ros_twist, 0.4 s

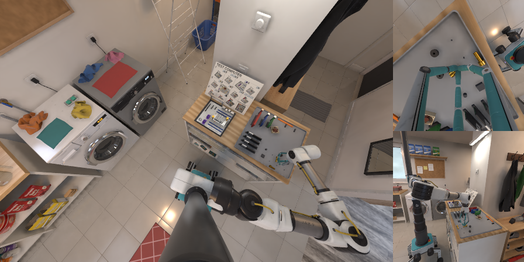R 401 -520 43, -2 -1 -100, -22 98 -1, 0, tips 0 -8 198, 3 1 198, -6 2 198. Base. Camera 34 8 1063, 34 14 -93, 37 -93 -1

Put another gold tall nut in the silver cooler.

twist: {linear: {x: -0.004, y: 0.003, z: 0.000}, angular: {x: -0.07, y: -0.21, z: 0.01}}
gripper: {position: 0.000}
thumb: {thumb_x: 0.000, thumb_y: 0.003, thumb_z: 0.008}
index: {index_x: 0.016, index_y: 0.008, index_z: 0.013}
middle: {middle_x: -0.011, middle_y: 0.007, middle_z: 0.010}
cmd_vel: {linear: {x: 0.000, y: 0.000}, angular: {z: 0.000}}
